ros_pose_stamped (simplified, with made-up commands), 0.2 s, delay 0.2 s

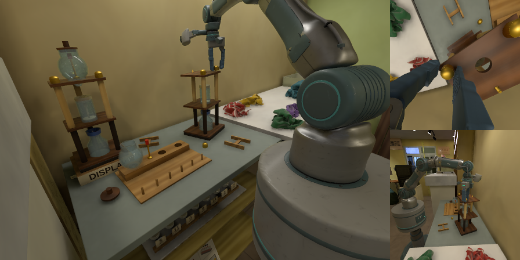R 707 -3 357, 0 -1 -100, 22 97 -1, 34. Base. Camera -227 411 453, 87 -27 -41, -32 -95 -6
pose: {position: {x: 0.7071, y: -0.0025, z: 0.3571}, orientation: {x: 0.112, y: 0.994, z: -0.007, w: 0.002}}
gripper: {position: 0.0340}
base: {forward: 0.0000, left: 0.0000, turn_left: 0.000}

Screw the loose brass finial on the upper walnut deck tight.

pose: {position: {x: 0.6939, y: -0.0061, z: 0.3573}, orientation: {x: -0.335, y: 0.942, z: -0.003, w: -0.003}}
base: {forward: 0.0001, left: 0.0000, turn_left: 0.000}
